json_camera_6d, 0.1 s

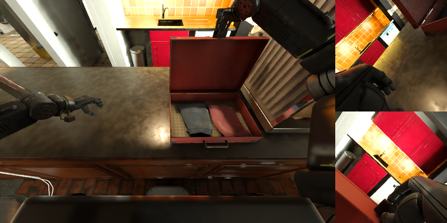R 220 -344 489, 0 30 95, 0 -95 30, 7, tips 13 29 104, 18 49 104, 3 49 104, -10 48 103, -24 52 92. L -341 -8 542, 7 48 88, -41 81 -41, 32, tips 13 -17 105, 17 -62 105, 3 -62 105, -10 -62 102, -23 -64 92. Base. Head 0 52. Camera 556, 0 -61 -79
{"right": {"position": [0.220, -0.344, 0.489], "rotation": [-1.000, 0.004, -0.001, -0.005, -0.954, 0.300], "gripper": 0.007, "thumb": [0.013, 0.029, 0.104], "index": [0.018, 0.049, 0.104], "middle": [0.003, 0.049, 0.104], "ring": [-0.010, 0.048, 0.103], "little": [-0.024, 0.052, 0.092]}, "left": {"position": [-0.341, -0.008, 0.542], "rotation": [0.911, 0.329, -0.250, -0.408, 0.814, -0.413], "gripper": 0.032, "thumb": [0.013, -0.017, 0.105], "index": [0.017, -0.062, 0.105], "middle": [0.003, -0.062, 0.105], "ring": [-0.010, -0.062, 0.102], "little": [-0.023, -0.064, 0.092]}, "base": [0.000, 0.000, 0.000], "head": [0.001, 0.906]}

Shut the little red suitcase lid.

{"right": {"position": [0.220, -0.340, 0.485], "rotation": [-1.000, 0.002, -0.004, -0.003, -0.957, 0.290], "gripper": 0.009, "thumb": [0.013, 0.028, 0.103], "index": [0.018, 0.049, 0.104], "middle": [0.003, 0.049, 0.104], "ring": [-0.010, 0.047, 0.102], "little": [-0.023, 0.051, 0.092]}, "left": {"position": [-0.341, -0.008, 0.542], "rotation": [0.911, 0.329, -0.249, -0.408, 0.813, -0.415], "gripper": 0.032, "thumb": [0.013, -0.016, 0.105], "index": [0.018, -0.062, 0.105], "middle": [0.003, -0.062, 0.105], "ring": [-0.010, -0.062, 0.102], "little": [-0.024, -0.064, 0.092]}, "base": [0.000, 0.000, 0.000], "head": [0.001, 0.906]}
